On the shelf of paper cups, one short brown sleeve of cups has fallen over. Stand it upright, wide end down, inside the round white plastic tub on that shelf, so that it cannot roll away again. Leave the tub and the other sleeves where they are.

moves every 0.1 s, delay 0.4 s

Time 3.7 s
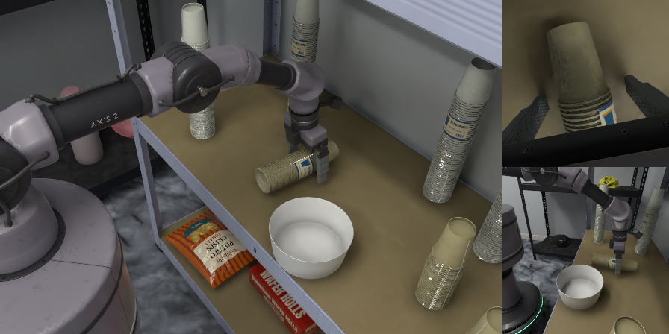C544 R534724485512599507552500415110e470623434

R500500500500500500460
R500500500500500500467
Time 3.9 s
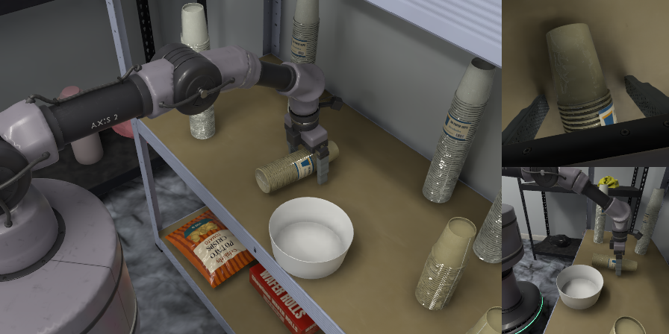C544 R534724485512599507552500415110e470623434

hold
hold
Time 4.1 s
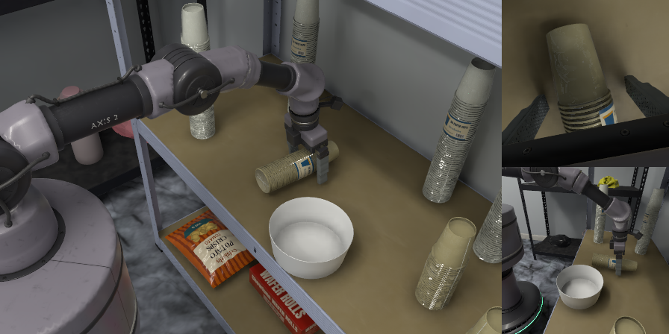C544 R534724485512599507552500414096e470624434

hold
hold
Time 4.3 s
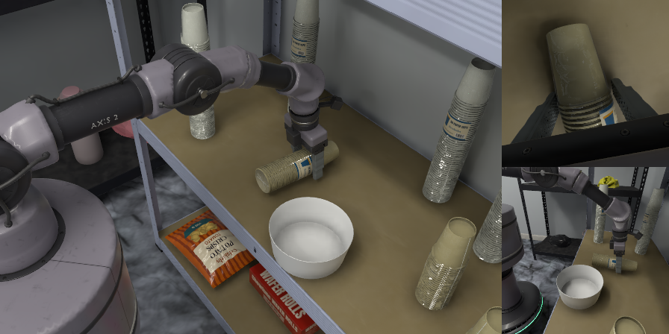C544 R534724485512599507552500414070e470624434

R504486498503499496500
R507472496506498491500
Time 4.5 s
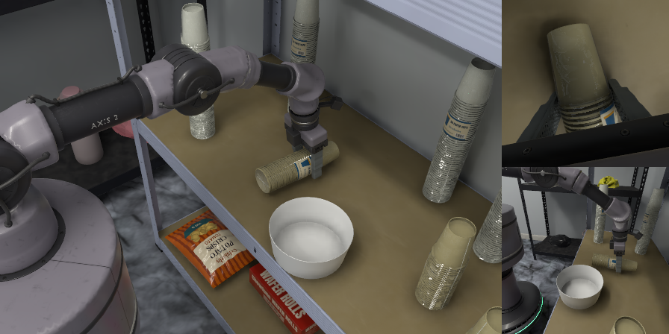C544 R534724485512599507552500414065e470624434

R505464493507499488500
R504462492508499488500
R503461489509498487500
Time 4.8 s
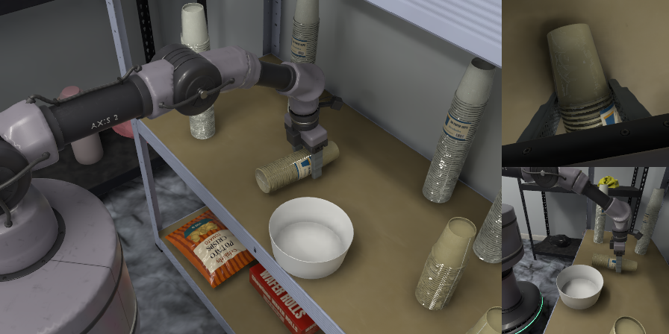C544 R535722485514599509552500415065e470618434

R501461487510498487500
R499462486510497487500
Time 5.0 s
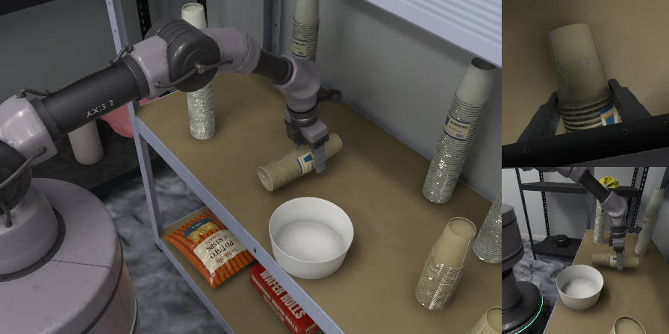C544 R536716484521597513553500415065e470611434

R500463484510497486500
R500464482512497486500
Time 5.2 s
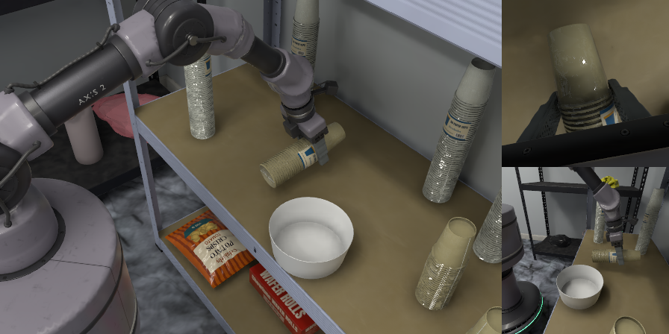C544 R538706481533592522554500416065e467591429

R499465481512496487500
R499467479512496487500
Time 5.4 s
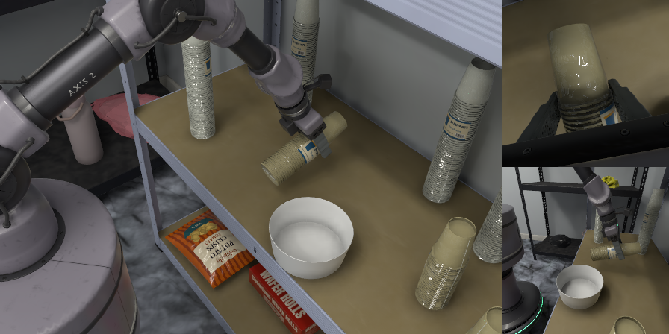C544 R537697479542586530556501417065e465581425

R499470477513496487500
R499474474513495487500
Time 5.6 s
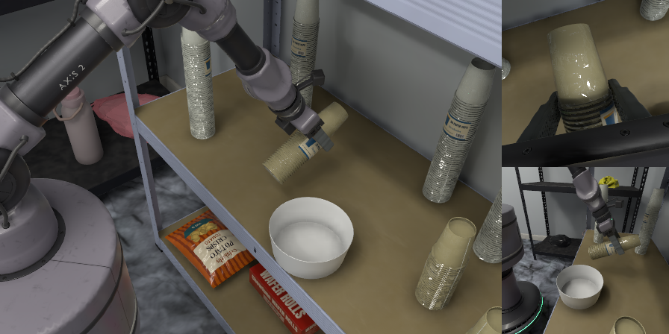C544 R537691476549580536557502418065e463577423

R500477473512495487500
R500481471512495487500
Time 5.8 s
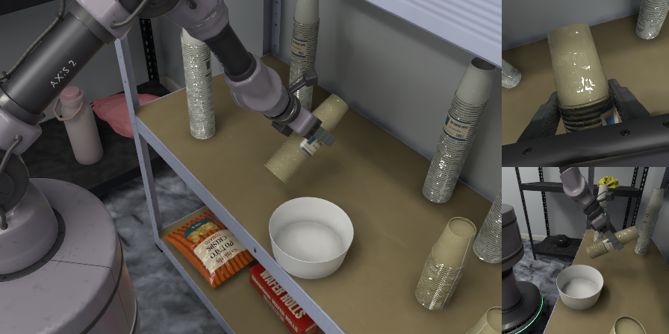C544 R537681470557568546561504421065e461568415

R499485470513495487500
R499489469513494487500
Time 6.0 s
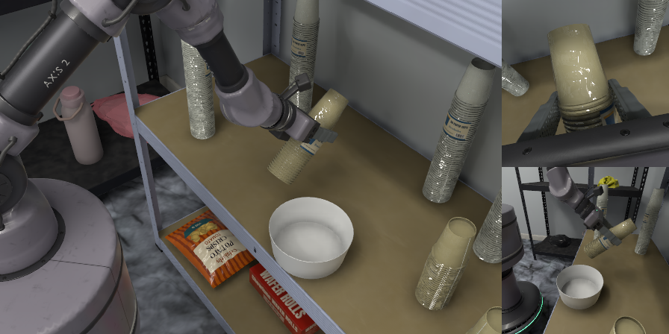C544 R536675464561557555564505423065e462565410

R499492468513494487500
R499495468513495487500
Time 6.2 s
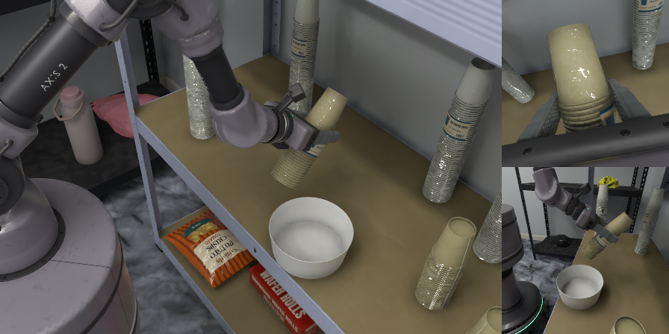C544 R536671459564549560566505425065e463565407

R498498469513495487500
R498502469513495486500
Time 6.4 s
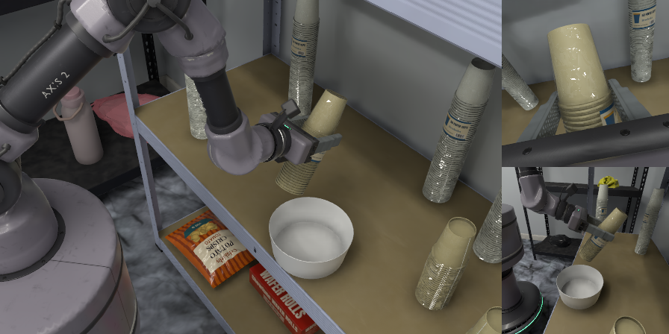C544 R536667453565536566570505429065e466566401

R498505470513495487500
R497510472511495488500
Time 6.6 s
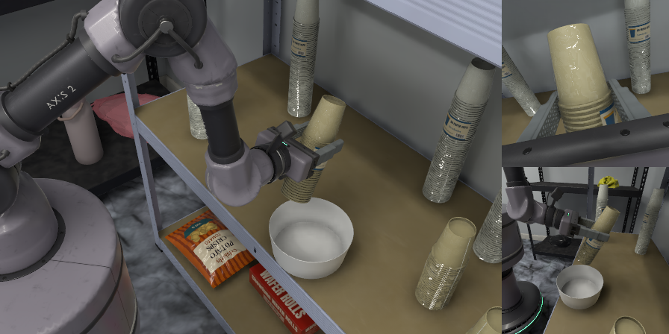C544 R535665445565523572573505432065e472570395

R496514475509496489500
R497510485506498494500
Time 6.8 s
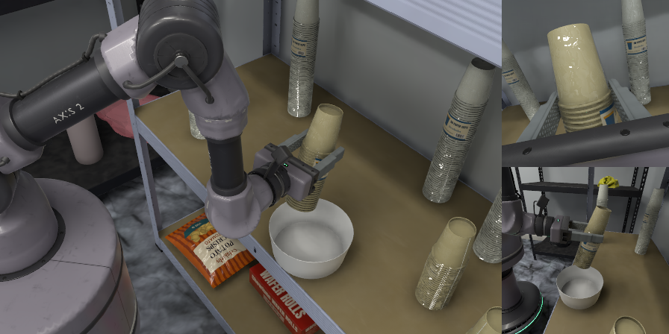C544 R534665437564506577577503436065e480582384

R499504496503499498500
hold
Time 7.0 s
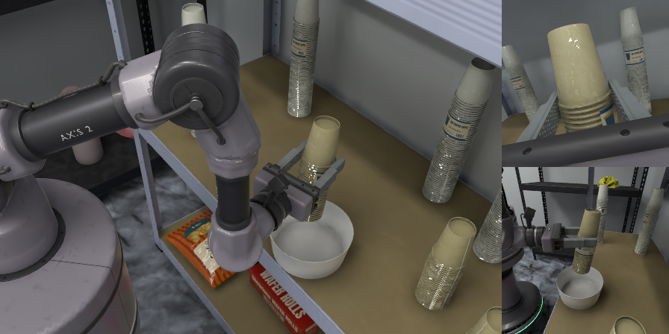C544 R533667431561494579579501439065e484591377

hold
R500519500
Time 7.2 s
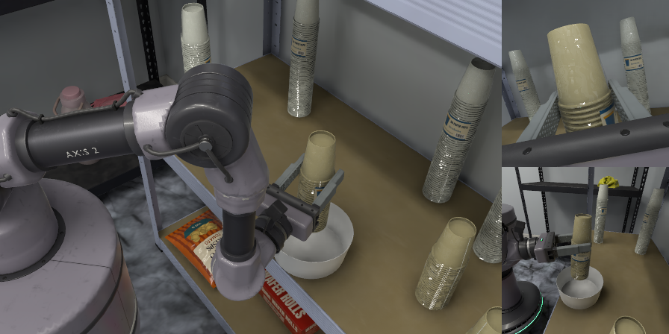C544 R533669427559488580580500441065e486596374

R500537500
R501542500
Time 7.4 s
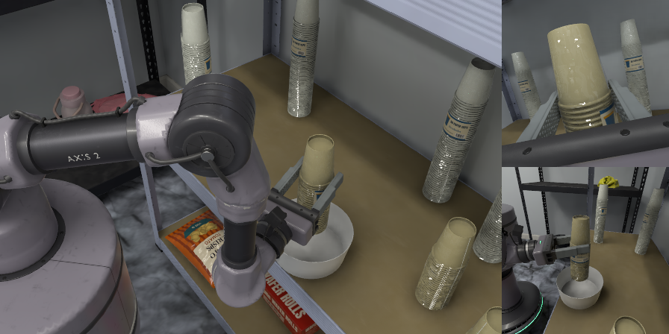C544 R532669427558486580581500441065e487599373

R500537500
R499529500
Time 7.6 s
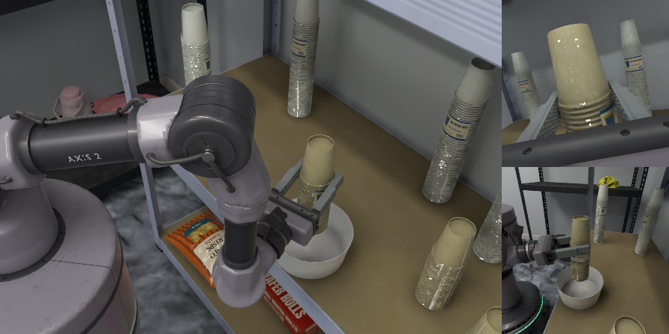C544 R532672427558486580581500441065e488602373

R500520500
R500512500
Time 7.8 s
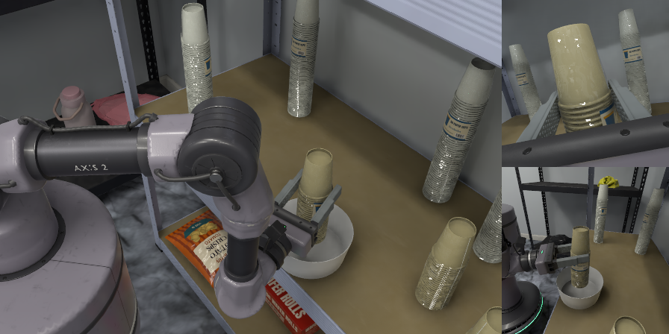C544 R533682427558486580581500441065e489612373

R500507500
hold
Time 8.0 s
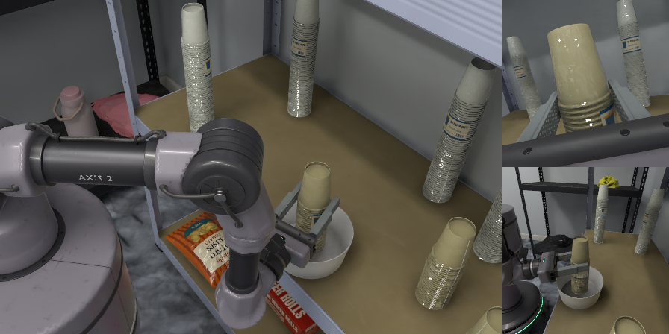C544 R533687427558486580581500441065e489616373

R499504500
R499504500
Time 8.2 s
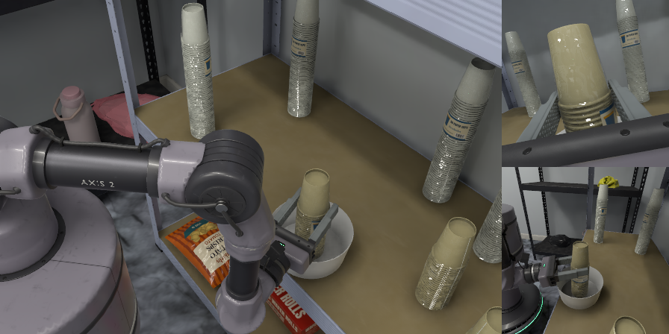C544 R533691427558486580581500441065e490621373

hold
R499504500499500501540
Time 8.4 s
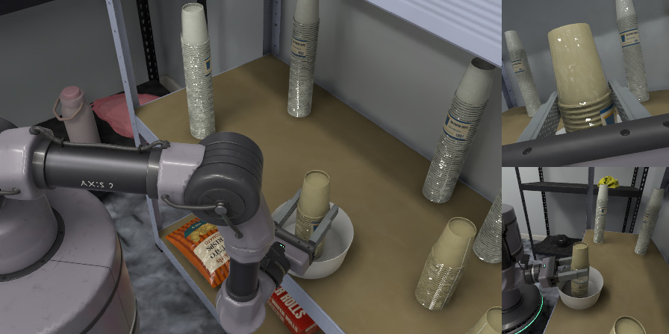C544 R533691427558485580581500441065e490622373

R499502500499500501540
R499500500500500501540
R499500500500500501540
R500499500500500500528
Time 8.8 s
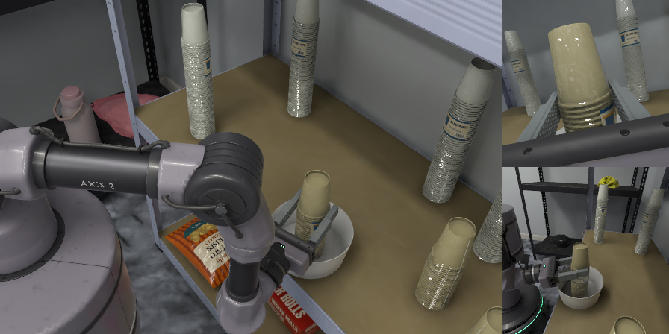C544 R533692427558486580581500441066e490622373

hold
R500500500
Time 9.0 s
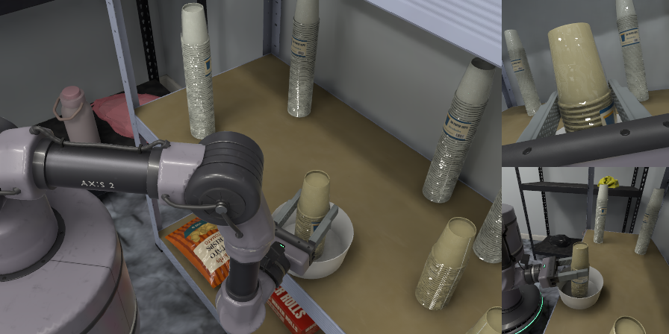C544 R533692427558486580581500441082e490621373

hold
R499500499
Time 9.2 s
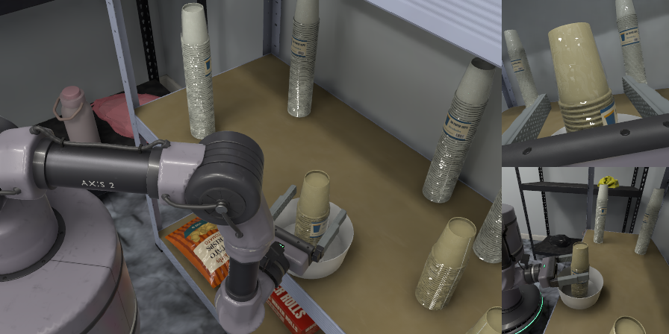C544 R533691427558486580581500441105e490621373

R496499494
R492496488
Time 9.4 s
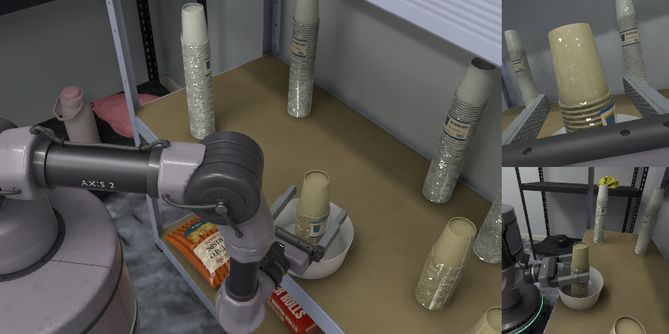C544 R533691427558486580581500441107e490621373

R484492478
R478489469
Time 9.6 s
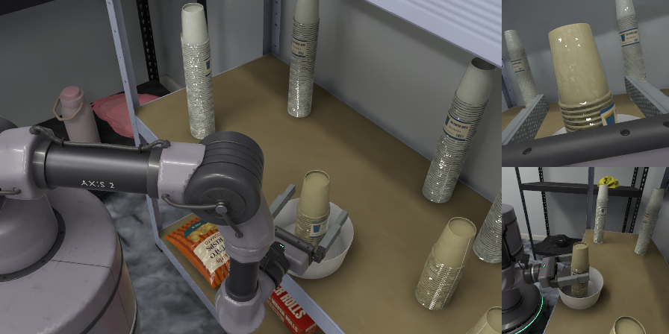C544 R532692427558486580581500441110e490621372

R475485464
R475482465
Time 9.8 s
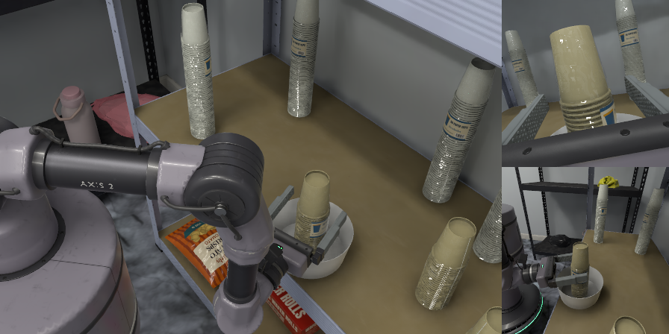C544 R531691425558486580581500441110e490621371

R479483471
R485486478
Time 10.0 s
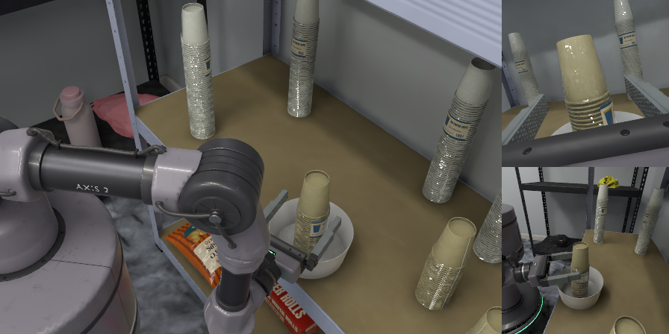C544 R526688418559486580580500441110e488618363

R492492488
hold
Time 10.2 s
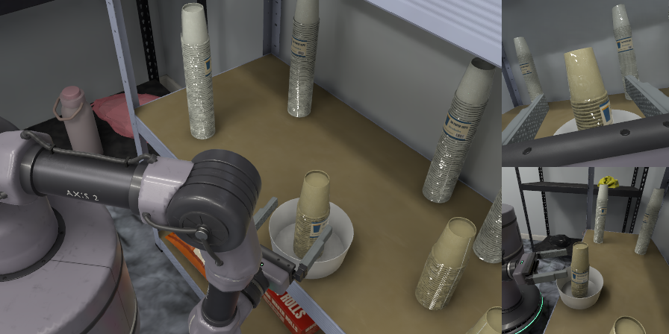C544 R521686412559487580580500440110e487616358

hold
hold
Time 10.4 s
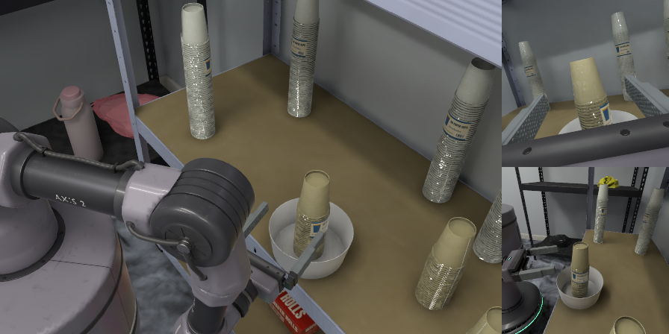C544 R517682406559487580580500440110e484613350

hold
hold
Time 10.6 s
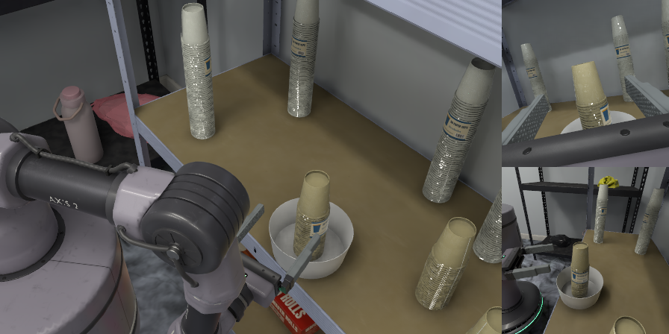C544 R516681404559486580581500441110e483611346

hold
hold
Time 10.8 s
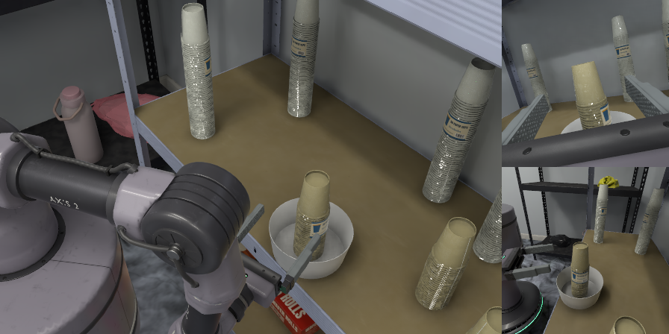C544 R516681404558486580581500441110e483611346

hold
hold
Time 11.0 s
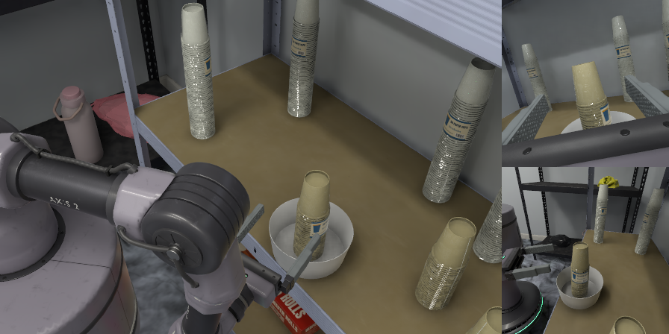C544 R516681404558486580581500441110e483611346

hold
hold
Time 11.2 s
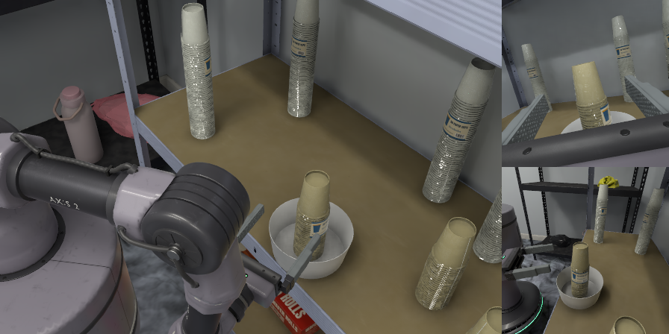C544 R516681404558486580581500441110e483611346

hold
hold
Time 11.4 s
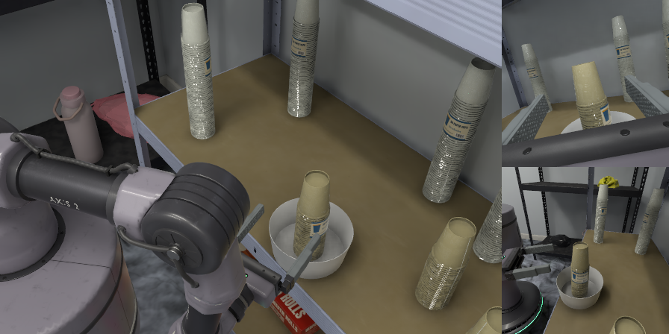C544 R516681404558486580581500441110e483611346

done
